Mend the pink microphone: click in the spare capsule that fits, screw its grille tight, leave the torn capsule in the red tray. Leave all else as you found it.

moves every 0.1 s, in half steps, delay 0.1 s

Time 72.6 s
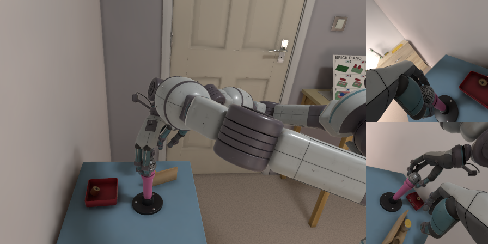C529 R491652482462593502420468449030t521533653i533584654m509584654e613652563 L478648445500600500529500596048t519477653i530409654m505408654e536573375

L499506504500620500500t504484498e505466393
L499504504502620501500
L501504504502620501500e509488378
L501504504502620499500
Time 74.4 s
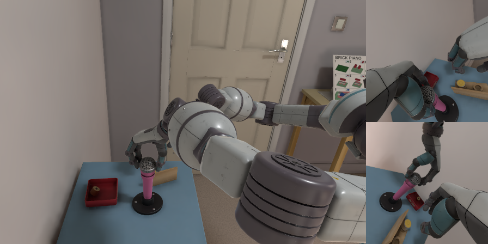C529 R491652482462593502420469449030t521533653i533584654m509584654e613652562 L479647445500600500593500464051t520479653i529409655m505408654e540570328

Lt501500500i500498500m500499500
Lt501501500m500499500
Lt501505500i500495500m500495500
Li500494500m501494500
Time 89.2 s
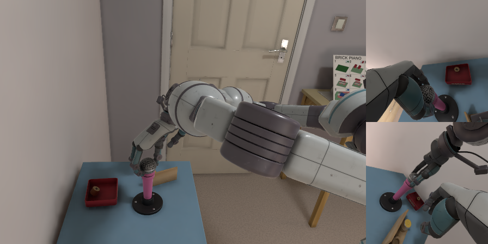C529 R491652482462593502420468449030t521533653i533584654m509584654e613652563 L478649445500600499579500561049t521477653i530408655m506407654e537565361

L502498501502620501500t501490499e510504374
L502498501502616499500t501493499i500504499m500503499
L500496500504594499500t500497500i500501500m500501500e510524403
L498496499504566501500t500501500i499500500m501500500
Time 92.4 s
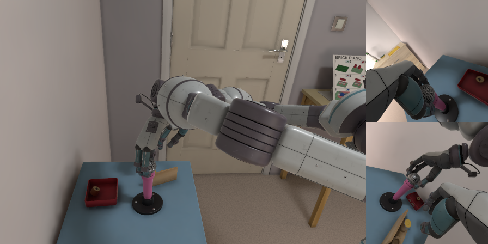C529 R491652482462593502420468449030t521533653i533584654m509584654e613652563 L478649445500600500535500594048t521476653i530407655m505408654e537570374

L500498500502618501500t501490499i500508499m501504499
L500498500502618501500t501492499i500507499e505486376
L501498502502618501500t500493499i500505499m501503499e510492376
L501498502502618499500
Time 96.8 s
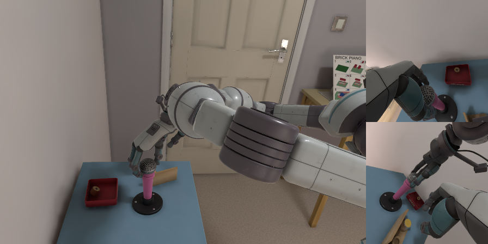C529 R491652482462593502420469449030t521533653i533584654m509584654e613652562 L478649445500600502564499577061t521483653i530402655m506401655e537567359

L501502498497380497500t500496500i499503500m500503500e506528608
L500500500496380499500t500494500i499505500m500506500
L500496500498388499500i500505500e504540578
L502500499499412498500t500496500i500504500m500504500e505526560
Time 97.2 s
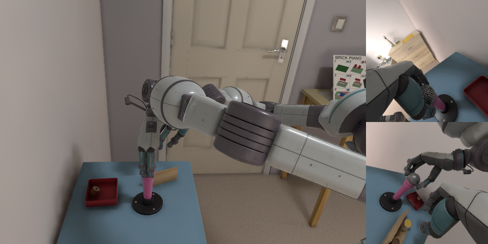C529 R491652482462593502420469449030t521533653i533584654m509584654e613652562 L478649444500600501487499599053t521479653i530405655m506406655e537573379

L501498498499442498500t500496499m500501499e510502545
L502498501498472499500t501487498i500508499m500503499
Lt502480496i500513497m500506498
Lt502482497i499511498m500505499
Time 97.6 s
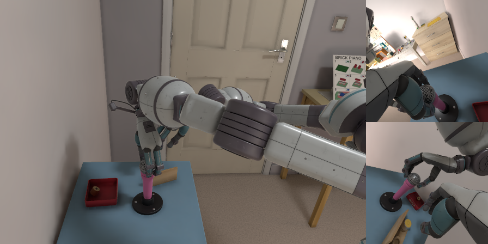C529 R491652482462593502420469449030t521533653i533584654m509584654e613652562 L478649444500600500453500588049t521477653i530407655m506407654e538576387

Li499512498m500506499
L500498500500502500500t501486498i499510498
L500500500500516500500t501487498m501504499e497502491
L500500500500538500500t501489498i500508499e491506472
L500500500500570500500t500490498i500507499m501503499e489498451
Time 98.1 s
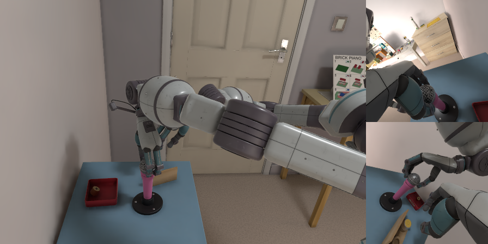C529 R491652482462593502420469449030t521533653i533584654m509584654e613652562 L478649444500600500456500590048t522476653i530407654m505408654e538576387

L499500502500598500500t500491499e499458446
L499498502500614500500e507432435
L499498502500618500500t501490499
L499500502502618501500
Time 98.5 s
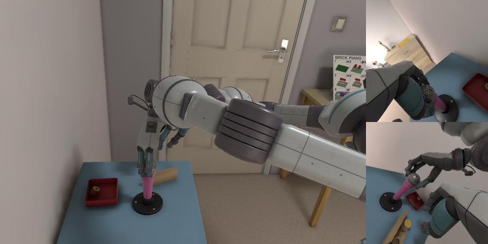C529 R491652482462593502420468449030t521533653i533584654m509584654e613652562 L478649444501600500516500599049t521477653i530407655m506408654e537570377

L499500502502616501500
L499498502502616501500
L499500502502618501500e507490379
L500500500502618501500
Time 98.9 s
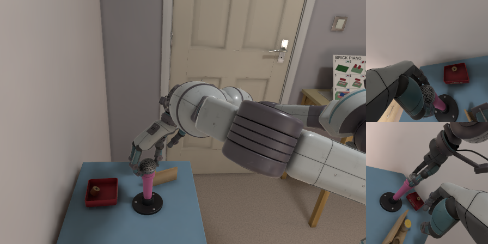C529 R491652481462593502420468449030t521533653i533584654m509584654e613652562 L478649445500600499583500556049t521477653i530408654m506408654e538564356

L500498500502616501500t502492499i499505499m500503500e511514378
L500498500502596499500t501497500i500502500m500501500
L499498502504570499500t499500500i500499500m500499500e507520433
L498498501504526499500t499500500
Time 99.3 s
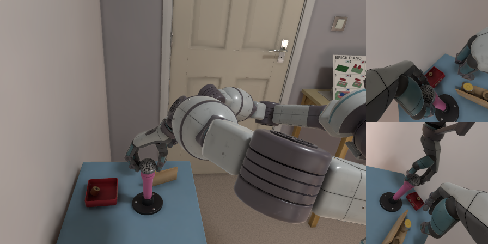C529 R491652481462593502420468449030t521533653i533584654m509584654e613652563 L479649445500600498598500481049t522477653i530407655m506408655e540565334

L498498501502482499500t499500500i500499500m500499500
L498500501502440499500t499501500i500499500m500499500e494486550
L498502501500414500500t500502500i500497500m500497500
L498502501500398500500t501504500i500496500m500496500e491482602
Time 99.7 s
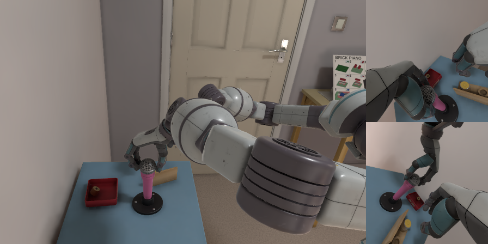C529 R491652482462593502420469449030t521533653i533584654m509584654e613652563 L479649445500600500599500484053t520479653i530406655m506406655e540565334

L498504501498394499500
L496502499498394499500m500498500e493498617
L498502499498394499500t501497500i500501500m500501500
L499500498498394499500t501493500i500505500m500505500e495520609
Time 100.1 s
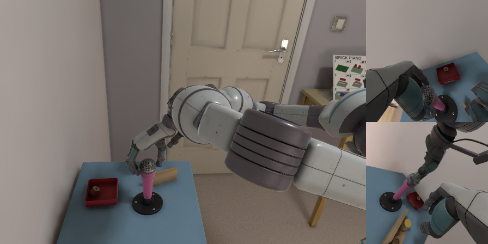C529 R491652482462593502420469449030t521533653i533584654m509584654e613652562 L478649445500600501586499552060t521483653i530403655m506403655e538564353

L501502498496394499500t501494500
L501500498496412499500t500499500i500501500m500501500
R500500500 L500502500496436499500t501495499i500502499m500500499
L501502498498476499500t501486498i499508499m500504499
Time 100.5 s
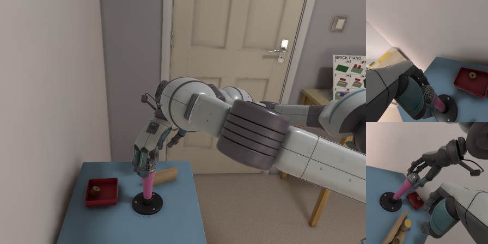C529 R491652482462593502420469449030t521533653i533584654m509584654e613652562 L478649445500600501534499594052t521478653i530406655m506406655e537569371

L502502501498516499500t502478496i499514498m500507499e503488497
L502500499498558499500m500507499
L502500501500586500500t501479496i500514498m501508499
L502500501500600500500t500483497i500512498m501507498e505466412
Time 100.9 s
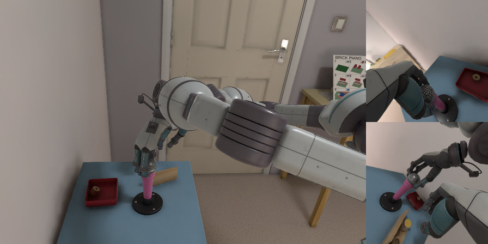C529 R491652482462593502420468449030t521533653i533584654m509584654e613652562 L478649445500600500538500592048t522475653i530407654m505407654e537568371

L500500500502604501500t500486498i500510499m501506499
L500500500502604501500t500488498i500508499m500504499e508480396
L500500500502604501500t500490498i500506499
L500500500502604501500t499492499i500505499m500503499e509504390
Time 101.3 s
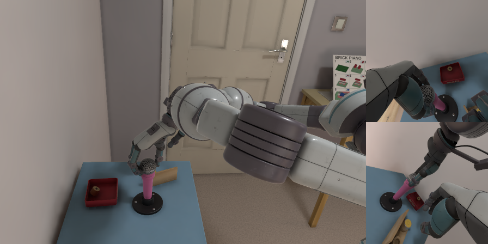C529 R491652482462593502420468449030t521533653i533584654m509584654e613652563 L478649445500600499589500546048t522476653i530408655m506408655e538563353

L500500500502604501500t500493499i500503499m500502499
L500498500502586501500t500497500i500501500m500501500
L499500498502562499500t500499500i500499500m500499500e506522437
L498500499502520499500t499500500
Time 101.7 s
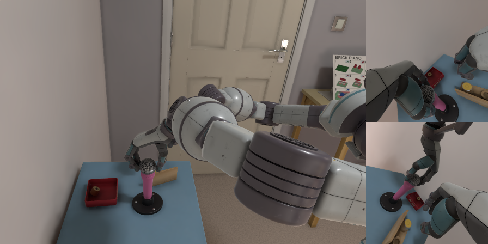C529 R491652481462593502420468449030t521533653i533584654m509584654e614652563 L479649445500600499598500480050t522478653i530408654m505408654e540566334

L498500499502478501500t499500500i500499500m500499500
L498500501502434501500t499500500i500499500m500498500e494482555
L498500501502404501500t500501500i500497500m500497500e492476591
L497500503500386500500t501504500i500494500m500495500
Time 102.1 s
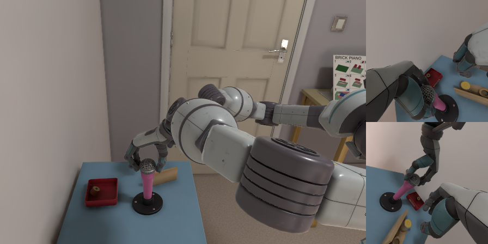C529 R491652481462593502420469449030t521533653i533584654m509584654e613652563 L479649445500600500599500488053t520479653i530406655m505406654e540565335

L497502503498382499500t501499500i500501500m500501500e490498626
L498502501498382499500t501496500i499502500m500501500
L498500499498384501500t501486498i499509499m501505499e496516620
L501500498496402499500t502475495i499515497m501508498
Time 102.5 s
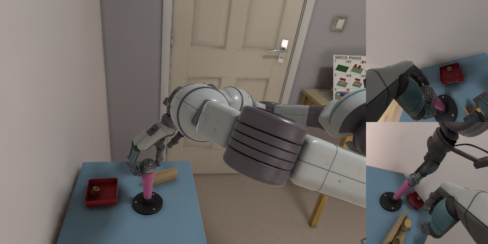C529 R491652482462593502420469449030t521533653i533584654m509584654e613652562 L478649445500600502579499562055t521480653i530405655m505405654e538565357

L501498498496428499500t503470493i500518497m501510498
L501500498498468499500t502479496i500513498m500507499
L501498498498508499500t502483497i500511498m500505499
L502498499498544499500t502485498i499509499m500504499e502482471
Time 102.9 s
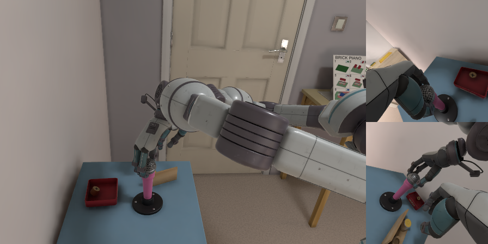C529 R491652482462593502420469449030t521533653i533584654m509584654e613652562 L478649445500600501538499592048t521475653i530408654m506407654e537569370

L500500500500566500500t501487498i500507499m500503499
L500498500500576500500t500489498i500506499e506472431
L500498500502578501500t500488498i500508499
L500498500502566501500t501477495i499514497m500507498
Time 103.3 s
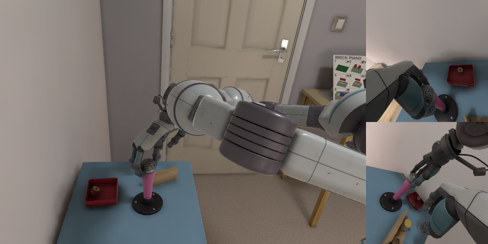C529 R491652482462593502420468449030t521533653i533584654m509584654e613652563 L478649445501600500570500571048t522476653i530407655m506407654e537565361

L500498500502552501500t502467491i499521495m501510497e504492445
L500498500500548500500
L500498500500552500500t503465490i500523495m501512497
L499498498502556501500e507500435
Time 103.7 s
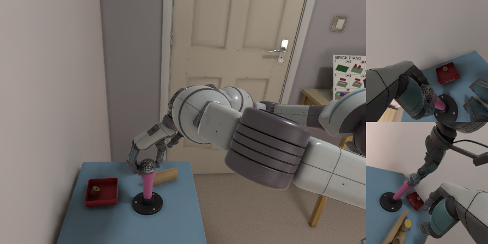C529 R491652482462593502420468449030t521533653i533584654m509584654e613652563 L479649445500600499593500538047t521475653i530408654m506407654e538563350

L499498498502556501500
L498498499502554501500
L498498499502550501500
L498498499502546501500e506510452
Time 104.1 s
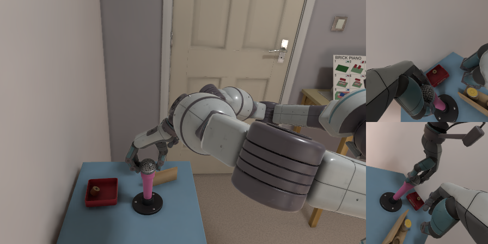C529 R491652482462593502420468449030t521533653i533584654m509584654e613652563 L479649445500600499600500501047t522475653i530409655m506408654e539564339

L498498499502544501500
L498498501502538501500
L498498501502530501500
L498498501502520501500t499464490
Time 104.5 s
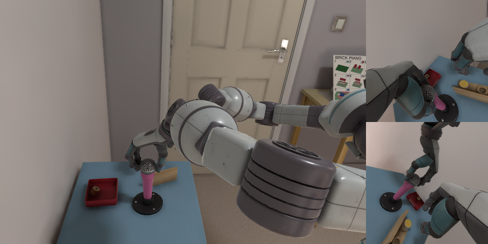C529 R491652482462593502420468449030t521533653i533584654m509584654e613652562 L479649445500600499596500472047t524476653i530409655m506409654e540567331

hold
hold
Lt498469492i500519496m501509498
Lt499487498i500508499m500504499
Lt500501500i500499500m500500499
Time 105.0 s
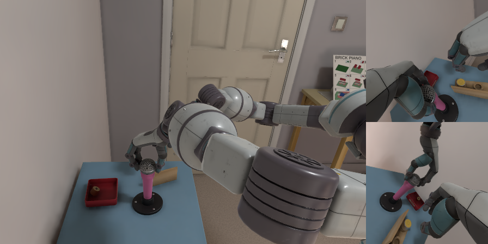C529 R491652482462593502420469449030t521533653i533584654m509584654e613652562 L479649445500600500593500464049t525477653i530408655m505408654e540568328

Lm500499500
Li500499500
Lt500499500i500499500m500499500
Lt500501500i500498500m500497500
Lt500505500i500494500m500494500
Lt498505499i500495500
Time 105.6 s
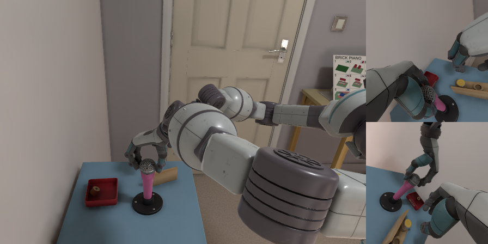C529 R491652482462593502420468449030t521533653i533584654m509584654e613652563 L479649445499600500593501464054t525480654i530406655m505406654e540568328

Lt497503499
L502500501500498500500t498500500
L500500500500484500500t499499500
L500500500500462500500e498480535
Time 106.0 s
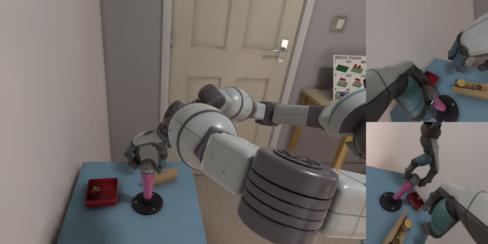C529 R491652482462593502420469449030t521533653i533584654m509584654e613652563 L479649445499600500594501465061t522483653i530402655m505402654e540568328

L499500502498430499500t499499500
L499500504498404499500t499499500i500501500m500501500e491472600
L499500504498386499500t499495500i500505500m500504500
L498500501498384501500t500495500m500505500e490496624
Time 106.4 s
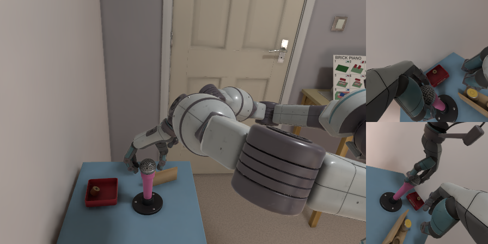C529 R491652482462593502420469449030t521533653i533584654m509584654e613652562 L478649445500600501599499516060t521482653i530402655m505402654e539565339

L500500500498402501500i500505500m500505500
L500500500498428501500t500496500i500504500m500505500e497506582
L501498498498470499500t500501500i500501500m501500500
L502498499496510499500t501490499i499506499m500503499
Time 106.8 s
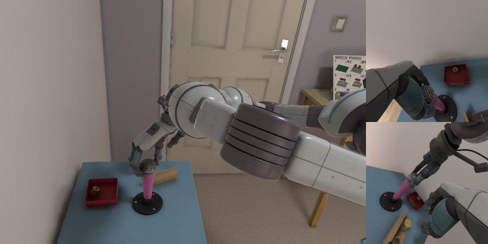C529 R491652482462593502420469449030t521533653i533584654m509584654e613652563 L478649445500600501572500570051t521478653i530407655m505407655e537565359

L502498499498544499500t502477496i499515497m500507498
L502498501500564500500t502465491i499523494m500512497e505488439
L501498498500570500500t500468491
L500498500500566500500t498466491i500525494m501513497
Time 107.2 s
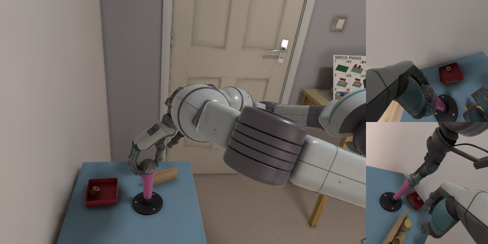C529 R491652482462593502420468449030t521533653i533584654m509584654e613652563 L478649445500600500589500545046t526475653i529408654m505409654e538564354

L500498500502562501500t496467491e505502433
L499498502502560501500t491466490m502510497
L501498504502558501500t487466490
L500498506502556501500t482467490e506510443
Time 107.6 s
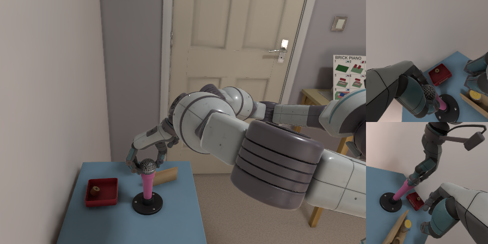C529 R491652481462593502420468448030t521533653i533584654m509584654e613652562 L478649444500600499600500508043t538474653i528408654m504413654e539564342

L500498508502554501500t478468490i502526493
L501498502502552501500t477469490
L502498499502544501500
L500498492502536501500t478471491i500519495m503512497
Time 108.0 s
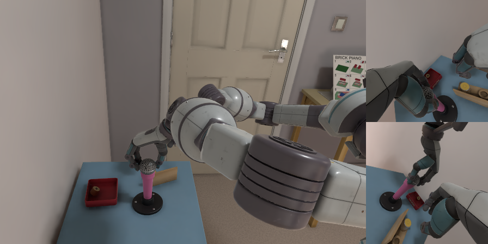C529 R491652482462593502420468449030t521533653i533584654m509584654e614652563 L479649447500600500597500477037t534470652i530415654m504410654e539566334

L499496489500524500500t478472490m503513496
Lt476473490
hold
L497496489502508499500
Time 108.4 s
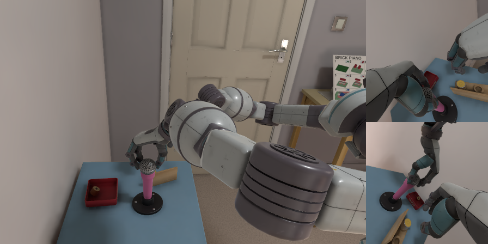C529 R491652482462593502420468449030t521533653i533584654m509584654e614652563 L479649447499600499594501467036t535468652i530414654m505410654e540568331

hold
hold
Lt494484496i500511497m500507498
Lt500497500i500501500m499501500
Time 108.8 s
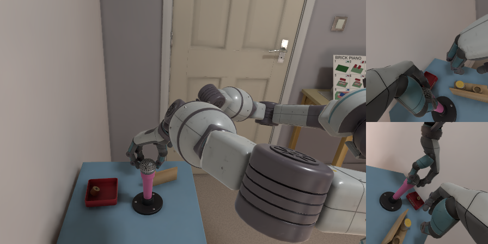C529 R491652482462593502420468449030t521533653i533584654m509584654e614652563 L479649447499600500594501466035t533468652i530417653m506409654e540568330

Lt501501500i499498500m499500500
L496498484t499501500i499498500m500499500
Lt497502500i499499500
Lt496502500m500499500
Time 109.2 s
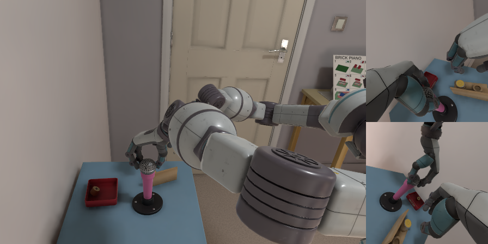C529 R491652482462593502420468449030t521533653i533584654m509584654e613652562 L479649446500600501593501464039t539470652i530412654m505407654e540569329

Lt495505500i499497500m500496500
Lt490512501i499492500m500492500
Lt487516501i499487500m500491500
Lt485515500i500490500m501495500
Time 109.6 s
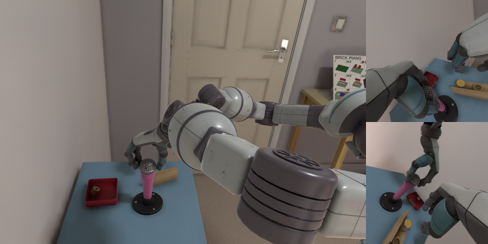C529 R491652481462593502420468449030t521533653i533584654m509584654e613652562 L479649445500600500593500464054t533478653i529406654m505401655e540569328

Lt490505500i501496500m501499500
Lt496499500m500501500
L501494502t500499500i500498500m500499500
L500478500t501504500i500494500m500495500e505482504
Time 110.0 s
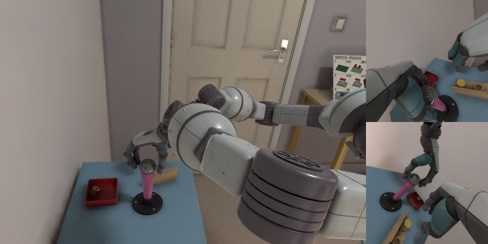C529 R491652482462593502420469449030t521533653i533584654m509584654e613652562 L479649445500600500593500464067t521486653i530399654m506399655e540569328

L500454500t500508500i500491500m500491500e510470501
L501428498e514464496
L505418489501504504500e519464478
L515432465503514511500e527474443
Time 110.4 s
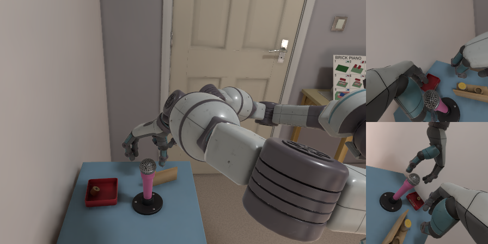C529 R491652482462593502420468449030t521533653i533584654m509584654e613652563 L479639445499600501593501464082t521493653i530391654m506390655e542564328

L523454442505522518500e535488410
L526472424506526523500e541504391
L527482422505526524500e544516388
L528492425503526524500e547522391
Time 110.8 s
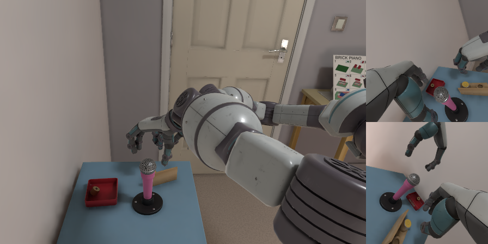C529 R491652482462593502420468449030t521533653i533584654m509584654e614652563 L483629434486599504586514451083t521494653i530390654m506390654e548561313

L527492429503526524500e551522396
L527488431501526523500
L523492436500522521500
L519492451501516517500
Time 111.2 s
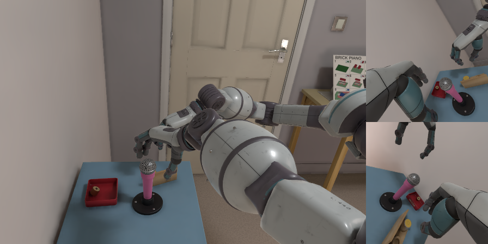C529 R491652482462593502420468449030t521533653i533584654m509584654e614652563 L488627420470595510572529437083t521494653i530390654m506390654e559565292

L511496470501510511500
hold
L500502500
hold
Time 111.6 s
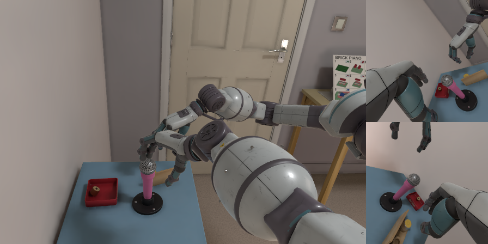C529 R491652481462593502420468449030t521533653i533584654m509584654e613652563 L489626414464593512565534433083t521494653i530390654m506390654e565569282

hold
hold
L501500498
hold
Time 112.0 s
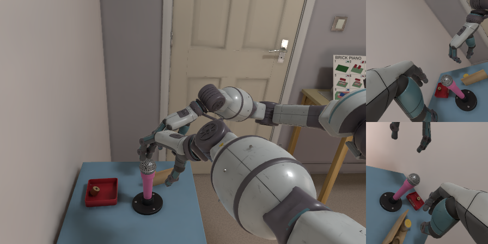C529 R491652482462593502420469449030t521533653i533584654m509584654e613652563 L489626414464593512566534433083t521494653i530390654m506390654e564569282

L501500498
hold
hold
hold
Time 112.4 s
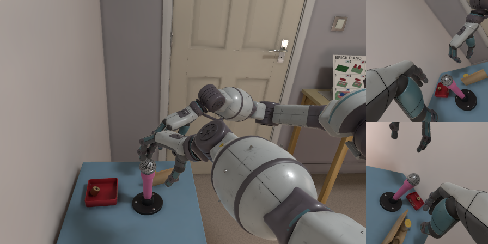C529 R491652482462593502420469449030t521533653i533584654m509584654e613652562 L489627414465593512566534433083t521494653i530390654m506390654e565569282

hold
hold
hold
hold
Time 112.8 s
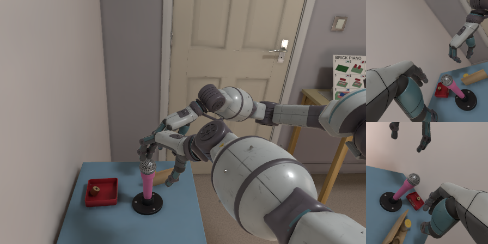C529 R491652482462593502420469449030t521533653i533584654m509584654e613652562 L489626414465593512566534433083t521494653i530390654m506390654e565569282

done
